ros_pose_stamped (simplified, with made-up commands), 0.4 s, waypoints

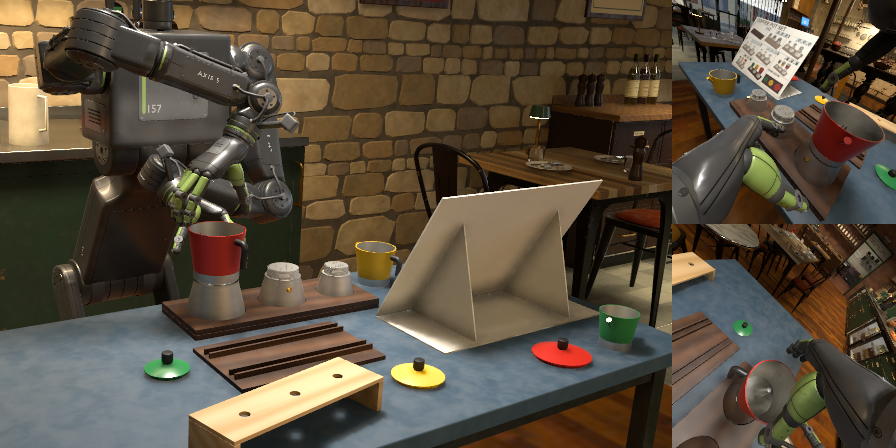R 481 -117 195, 1 0 -100, 13 -99 0, 96, tips 15 -19 119, 21 113 120, 4 114 122, -13 113 118, -28 110 99. L 378 -72 99, 67 -39 -62, -51 -86 0, 96, tips 15 12 123, 24 -104 125, 6 -107 126, -10 -40 66, -21 -39 60. Base. Camera 1705 -847 567, -75 61 -26, 62 78 6
right_pose: {position: {x: 0.4811, y: -0.1171, z: 0.1954}, orientation: {x: 0.998, y: 0.064, z: 0.004, w: 0.001}}
right_gripper: {position: 0.0960}
right_thumb: {thumb_x: 0.0147, thumb_y: -0.0194, thumb_z: 0.1191}
right_index: {index_x: 0.0209, index_y: 0.1129, index_z: 0.1203}
right_middle: {middle_x: 0.0041, middle_y: 0.1138, middle_z: 0.1216}
right_ring: {ring_x: -0.0128, ring_y: 0.1135, ring_z: 0.1180}
right_little: {little_x: -0.0276, little_y: 0.1097, little_z: 0.0986}
left_pose: {position: {x: 0.3778, y: -0.0720, z: 0.0995}, orientation: {x: 0.869, y: -0.239, z: 0.419, w: 0.112}}
left_gripper: {position: 0.0960}
left_thumb: {thumb_x: 0.0150, thumb_y: 0.0119, thumb_z: 0.1227}
left_index: {index_x: 0.0239, index_y: -0.1042, index_z: 0.1249}
left_middle: {middle_x: 0.0064, middle_y: -0.1066, middle_z: 0.1257}
left_ring: {ring_x: -0.0102, ring_y: -0.0401, ring_z: 0.0662}
left_little: {little_x: -0.0211, little_y: -0.0387, little_z: 0.0598}
base: {forward: 0.0000, left: 0.0000, turn_left: 0.000}

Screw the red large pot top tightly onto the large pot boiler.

right_pose: {position: {x: 0.4815, y: -0.1150, z: 0.1952}, orientation: {x: 0.998, y: 0.063, z: 0.000, w: 0.000}}
right_thumb: {thumb_x: 0.0149, thumb_y: -0.0197, thumb_z: 0.1190}
right_index: {index_x: 0.0208, index_y: 0.1129, index_z: 0.1202}
right_middle: {middle_x: 0.0041, middle_y: 0.1142, middle_z: 0.1215}
right_ring: {ring_x: -0.0127, ring_y: 0.1131, ring_z: 0.1179}
right_little: {little_x: -0.0280, little_y: 0.1112, little_z: 0.0974}
left_pose: {position: {x: 0.3779, y: -0.0722, z: 0.0993}, orientation: {x: 0.870, y: -0.239, z: 0.417, w: 0.111}}
left_thumb: {thumb_x: 0.0139, thumb_y: 0.0134, thumb_z: 0.1227}
left_index: {index_x: 0.0240, index_y: -0.1058, index_z: 0.1246}
left_middle: {middle_x: 0.0069, middle_y: -0.1070, middle_z: 0.1257}
left_ring: {ring_x: -0.0100, ring_y: -0.0399, ring_z: 0.0657}
left_little: {little_x: -0.0207, little_y: -0.0386, little_z: 0.0599}
base: {forward: 0.0004, left: -0.0006, turn_left: 0.000}
